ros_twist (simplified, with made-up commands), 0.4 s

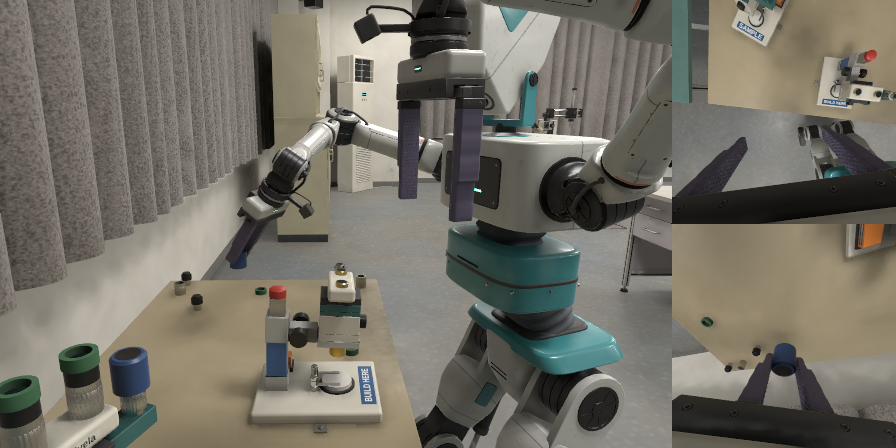R 603 -232 956, 44 -33 -83, 63 78 2, 38. L 400 330 1178, 0 0 -100, 0 -100 0, 128. Base. Camera 666 843 1284, -26 -94 -24, -96 27 0

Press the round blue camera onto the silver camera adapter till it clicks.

right_twist: {linear: {x: -0.168, y: 0.178, z: 0.166}, angular: {x: 0.00, y: -0.03, z: -0.09}}
right_gripper: {position: 0.000}
left_twist: {linear: {x: 0.000, y: 0.000, z: 0.000}, angular: {x: 0.00, y: 0.00, z: 0.00}}
left_gripper: {position: 0.128}
cmd_vel: {linear: {x: 0.000, y: 0.000}, angular: {z: 0.000}}
